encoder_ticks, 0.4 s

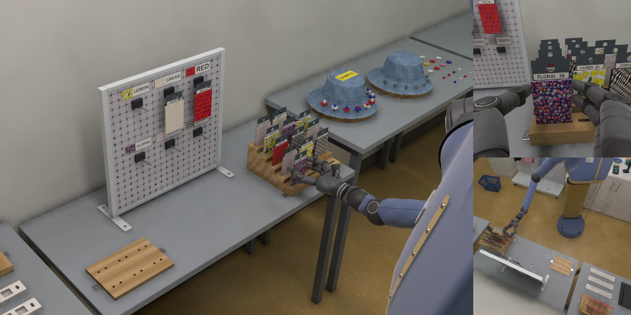R joints -26 35 18 78 20 15 143, 538 -923 869, 89 -46 -1, -46 -88 -12, 73, tips 0 -49 176, 15 46 178, -15 49 178. Torso joints 915. Base. Camera 221 834 2076, 26 -79 -56, -94 -34 5
1747,2445,2250,2931,2275,2217,3681,73,0,-49,176,15,46,178,-15,49,178,915,0,0,2048

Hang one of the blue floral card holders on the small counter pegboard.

1713,2451,2259,3035,2280,2138,3668,59,0,-45,177,15,44,178,-15,45,178,914,0,0,2048
